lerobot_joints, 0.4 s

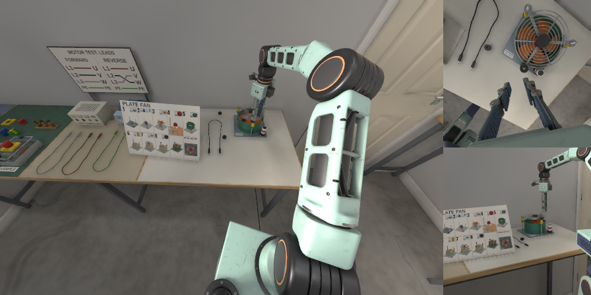R joints -1 50 29 63 -23 73 144, 632 169 206, -1 0 -100, 90 -44 -1, 34. Torso joints 443. Base. Camera -8 158 710, 59 19 -79, 30 -95 0
{"j1.pos": -0.7, "j2.pos": 50.3, "j3.pos": 29.5, "j4.pos": 62.9, "j5.pos": -23.3, "j6.pos": 72.8, "j7.pos": 144.4, "grip.pos": 25, "t1.pos": 442.7, "forward.pos": 0.0, "left.pos": 0.0, "turn_left.pos": 0.0}

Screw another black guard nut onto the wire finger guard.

{"j1.pos": -1.1, "j2.pos": 51.1, "j3.pos": 29.4, "j4.pos": 61.6, "j5.pos": -23.4, "j6.pos": 73.5, "j7.pos": 144.2, "grip.pos": 25, "t1.pos": 442.7, "forward.pos": 16.1, "left.pos": 4.2, "turn_left.pos": 0.0}
